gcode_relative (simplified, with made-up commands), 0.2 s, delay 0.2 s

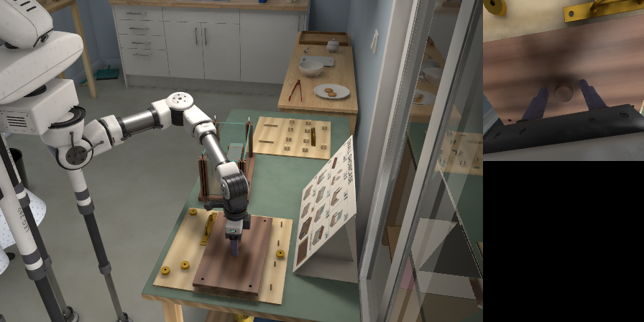R 733 -14 53, 0 0 -100, -7 100 0, 62. Base. Camera 927 -917 965, -16 82 -55, 98 18 -1

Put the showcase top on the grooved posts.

G91 G1 X0.0 Y0.0 Z-0.4 A0.0 B0.0 C0.0 S21.8
